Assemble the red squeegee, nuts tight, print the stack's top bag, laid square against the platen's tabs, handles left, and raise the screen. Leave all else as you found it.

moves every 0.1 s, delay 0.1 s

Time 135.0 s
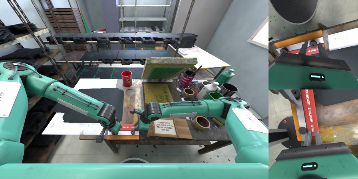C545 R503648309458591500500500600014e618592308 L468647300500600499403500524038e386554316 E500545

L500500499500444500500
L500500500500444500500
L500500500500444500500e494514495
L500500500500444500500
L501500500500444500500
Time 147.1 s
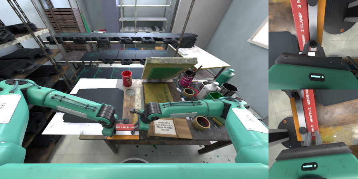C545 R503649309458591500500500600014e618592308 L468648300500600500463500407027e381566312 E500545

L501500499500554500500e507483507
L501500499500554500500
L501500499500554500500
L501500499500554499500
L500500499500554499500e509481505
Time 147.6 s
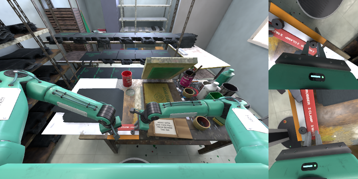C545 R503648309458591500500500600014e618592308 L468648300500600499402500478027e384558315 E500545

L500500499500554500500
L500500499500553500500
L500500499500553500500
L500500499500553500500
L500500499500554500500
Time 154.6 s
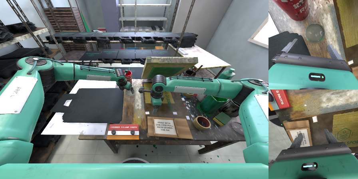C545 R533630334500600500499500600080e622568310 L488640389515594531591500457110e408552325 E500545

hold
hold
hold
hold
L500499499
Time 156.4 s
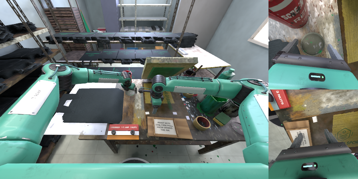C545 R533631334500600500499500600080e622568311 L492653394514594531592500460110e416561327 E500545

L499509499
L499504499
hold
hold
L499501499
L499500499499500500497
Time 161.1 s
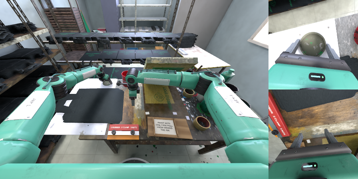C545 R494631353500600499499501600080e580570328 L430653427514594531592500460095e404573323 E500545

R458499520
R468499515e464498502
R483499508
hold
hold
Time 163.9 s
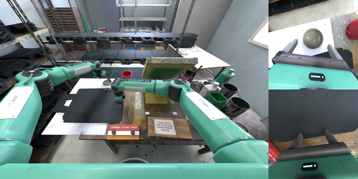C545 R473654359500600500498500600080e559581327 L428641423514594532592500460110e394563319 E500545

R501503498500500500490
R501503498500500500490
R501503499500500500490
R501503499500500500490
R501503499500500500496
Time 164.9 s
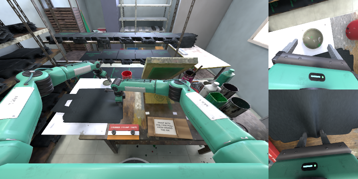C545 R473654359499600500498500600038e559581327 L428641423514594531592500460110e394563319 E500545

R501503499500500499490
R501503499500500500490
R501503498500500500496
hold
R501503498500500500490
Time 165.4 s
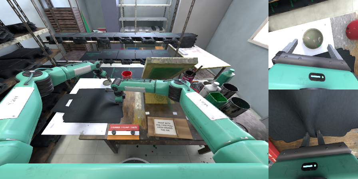C545 R473654359500600501498499600026e559581327 L428641423514594531592500460110e394563319 E500545

R501503499500500500490
R502503499500500500493
hold
hold
R501503499
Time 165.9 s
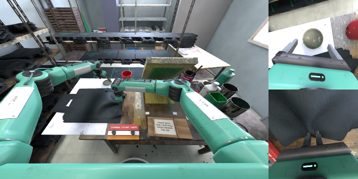C545 R473654359499600500497500600017e559582327 L428641423514594531592500460110e394563319 E500545

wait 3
R501500499500500499509 L501499486500505500497
R502496499 L501499473499509501496
R503494499500500500509 L500498464499512501500e474492486
R506492498 L501497462500513501497
R515493499 L502498461500514501500
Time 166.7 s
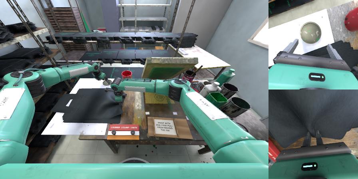C545 R474653359500600500497500600018e561581327 L429641412517594529586500448103e383560313 E500545

R524494500500500500497 L504499461499514501497
R529496501500499500496 L507499462499514501500
R533497503 L510499462499514500497e484495488
R541499506500499500500e534496498 L514499463499514500500e488495490
R550499510500499500500 L517499465499514501497
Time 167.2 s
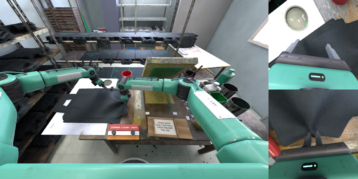C545 R487650360500600501496499600015e576579327 L432641392522595523570501429097e372557304 E500545

R555499512500498500500 L520498466499514501500
R555500511499498500500 L521499467499514501497
R555499512 L521499467499513501500
R555499512500499500500e538495489 L521499468499513501497
R555499512500498500500e535493489 L522499467499514501500e500497500
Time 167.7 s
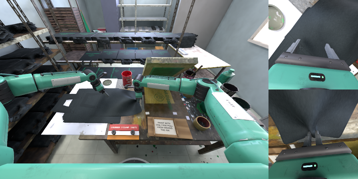C545 R515651366500600500494500600015e598577322 L442641375525595516550501414088e369557301 E500545

R555499512 L522499467499514501497e501497501
R556499511500499499500 L522499467499513501500e501498501
R555500510500499499500 L521500467499513501497e502500502
R555500509500499500500 L521499467499514501500e503500503
R555501508 L521499467499514501497e504500504
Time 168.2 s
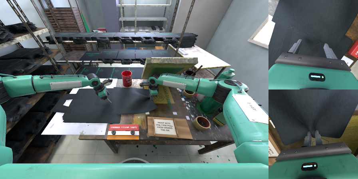C545 R543651373500600500491500600015e615574315 L453641359526596508528501404082e369555301 E500545

R556501507 L521499467499513501500e505501505
R557501507 L521500468499513500497e505500505
R556501507 L519499470500513500500
R553501507 L516499474500511501497
R545501506 L509499484
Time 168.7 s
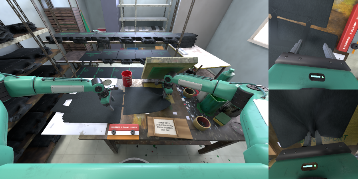C545 R572651377500600500491500600015e629573305 L463641343526596502504501400073e371554304 E500545

R534501504 L503500494499502500497
R519500502
L499500499500500500497
hold
L500499499500500500497
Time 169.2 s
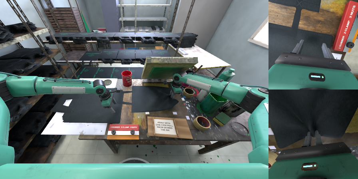C545 R584652379500600500491500600015e632573302 L464641340526597500501500400067e371555304 E500545

hold
L500499500500500500497
R499499499
L500499499500500500497
R499499499
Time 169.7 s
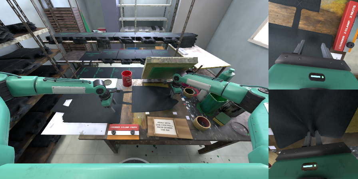C545 R584652379500600500491500600015e632573302 L464641340526597500501500400058e371555304 E500545

L500499499500500500497
hold
L500499499500500500497
hold
L499499499500500500497
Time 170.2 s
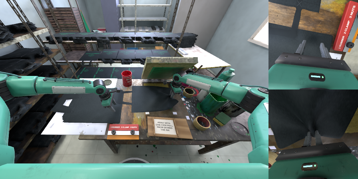C545 R584652379500600500491500600015e632573302 L465641340526597500501499400052e371555304 E500545

hold
L500500499501500500497
hold
L500499499500500500497
hold
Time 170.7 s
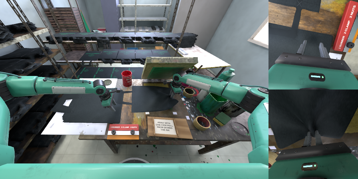C545 R584652379500600500491500600015e632573302 L465641340526597500501500400043e371555304 E500545

L499499499500500500497
hold
L500500499500500500497
hold
L500499499500500499497
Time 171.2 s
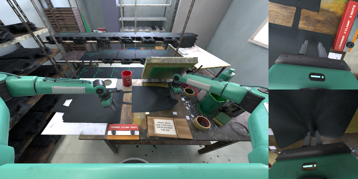C545 R584652379500600500491500600015e632573302 L464641340526597500501500400037e371555304 E500545

hold
R500499499 L502499499500500500497
R507500499 L514501502
R515501499e504497496 L529503505
R520501499 L543504508
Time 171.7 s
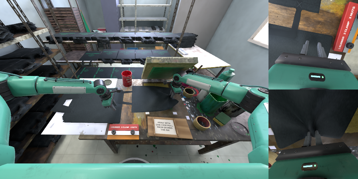C545 R586652379500600500491500600015e633572301 L468641341526597500501499400031e376555308 E500545

R520500500 L552504509e545504532
R519501499 L556505510e550504532
R517501499 L555505510
R510500499 L555505510
L554505510
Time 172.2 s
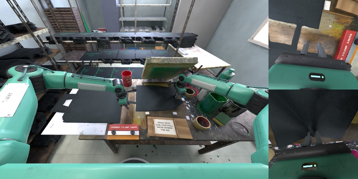C545 R595652379500600500491500600015e636572298 L495644347526597499500499400031e400559323 E500545

R500499499 L548507508e546511515
L539510507e540509511
L522515504
L507520501
L499517500
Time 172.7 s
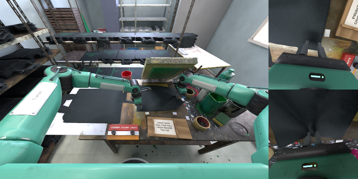C545 R595653379500600500491500600015e635572298 L514651350525597499501499400031e417565328 E500545

L499512499
L500505499
L499502498500500500497
hold
L499502499
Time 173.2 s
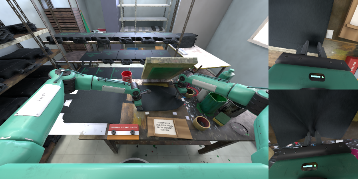C545 R595653379500600500491500600015e636572298 L515655351526597500501500400028e417567328 E500545

hold
hold
R500502499 L499502496
R500504499 L500502494500500500503
L500502494
L499502497500500500497
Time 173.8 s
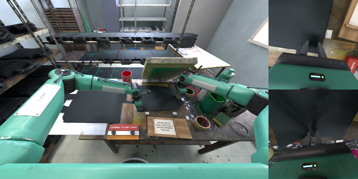C545 R596653379500600500491500600015e636572299 L515655350526597500501500400031e418567328 E500545

L499502498
hold
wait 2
R499503500500500500525
L499502499500500500503
hold
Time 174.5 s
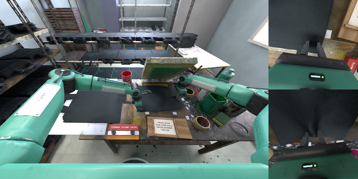C545 R596654379499600500491500600040e635573299 L515655350526597500501500400031e417567328 E500545

hold
L498502498500500500497
hold
hold
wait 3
L499502499499500500503
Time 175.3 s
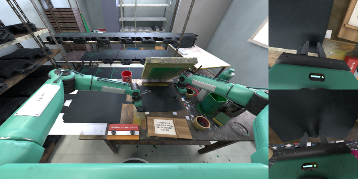C545 R595654379500600500491500600040e635573299 L515655349526596501501500400028e417567328 E500545

hold
hold
L499502498500501500497
hold
hold
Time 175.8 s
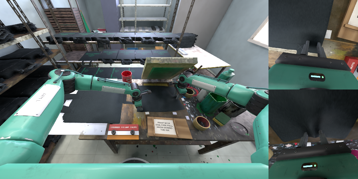C545 R596654379500600500491500600040e635573299 L515655349526596500500500400028e417567328 E500545

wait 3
L498502499500500500503
hold
hold
L499502498500500501497
hold
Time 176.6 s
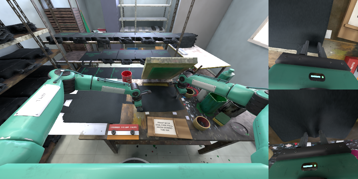C545 R595654379500600500491500600040e635573299 L515655349526597500501500400028e417567328 E500545

hold
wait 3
L499502499500500500503
hold
hold
L499502498499500500497
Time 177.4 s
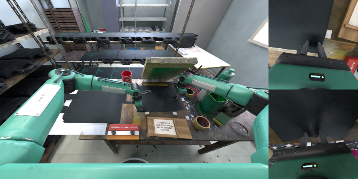C545 R595654379500600500491500600040e635573299 L515655350526597500501500400031e418567328 E500545

hold
hold
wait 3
L498502498500500500503
hold
hold
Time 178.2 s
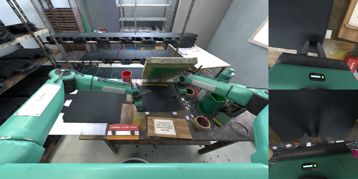C545 R595654379500600500491500600040e635573299 L515655349526597500501500400031e417567328 E500545

L499502499500500500497
hold
hold
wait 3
L499502499500500500503
hold
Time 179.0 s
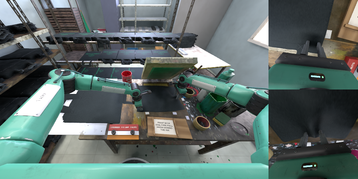C545 R596654379500600500491500600040e635573299 L515655350526597500501500400028e417567328 E500545

hold
L499502498499501500497
R499500499500500500540
R499500499500500500540 L499502498500500500500
R499500499500500500534
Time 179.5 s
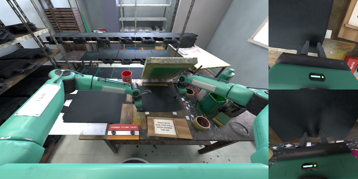C545 R596654379499600500491500600061e635573299 L515655350526597500500500400028e417567328 E500545

hold
hold
L499502499500500500503
hold
hold
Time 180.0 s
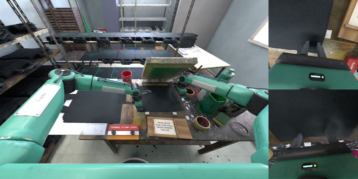C545 R596654379499600500491500600084e635573299 L515655350526597501501500400031e417567328 E500545

L498502498499500500497
hold
hold
hold
R499489497506500499500 L498489499e500491501
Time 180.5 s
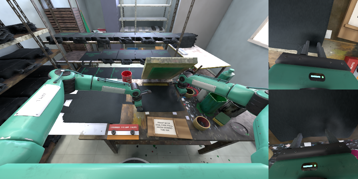C545 R595654379500600501491499600085e635573298 L515655349526597500501500400028e417567328 E500545

R498479493511500500504 L497474500500499500500
R494476480509500500500 L492457505501494500503
R488481467504501500500 L485451511501488500530
R481485456 L480450518500483499500e482471495
R477488451499501500500 L480452522500481499500
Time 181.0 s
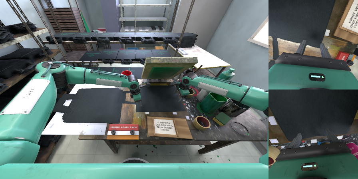C545 R591645367500599512492488599088e645568287 L510635354526596505516500401058e410554326 E500545

R472490451498501500500 L484452526500480499500
R466492454498501500500e503497496 L488452528500480500500
R458493461498501500500e496498507 L490452530501479500500
R453494467498501500500e490500516 L491452530501479500500
R450496471497501500500 L491453529501480499500
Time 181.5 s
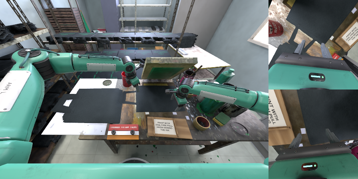C545 R572641345500600509494491599088e646567287 L504610369523596515551501414058e407540324 E500545

R448496474 L491452529501480499500e507475497
R447497475498501501500 L491451529501480500500
R447497475 L491452529501480500500
R447497474498501500500 L492452529501480499500
R448496474498501500500 L491452529501480499500e516479498
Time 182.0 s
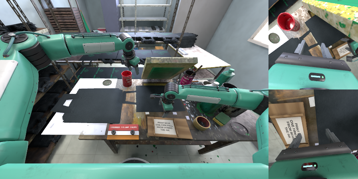C545 R545640332500600506495494600088e633571301 L499585385517596523579501438058e411528322 E500545

R448496475498502500500 L490451529501480500500e520478498
R448497475 L494454527501480500500e525480499
R448497475499501500500 L511465521501477499500e537483501
R447497475499501501500 L529478513501475499500
R448497475498501501500e449507525 L544493503501476500500
